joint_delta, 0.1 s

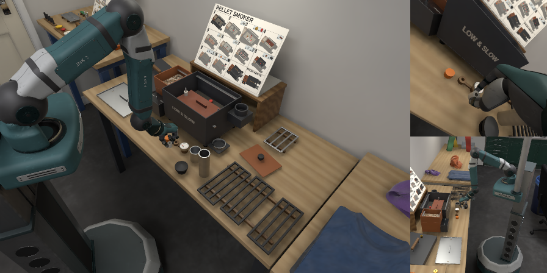R joints -21 61 128 -46 0, 439 165 819, 1 0 -100, 93 36 1, 6, tips 15 31 124, 16 59 125, 6 45 68. Torso joints 765. Base. Camera 306 -643 1658, 24 67 -70, 94 -34 1

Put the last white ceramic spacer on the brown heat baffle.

R507426507557506494t501515495i502486495m500500497 B500500500
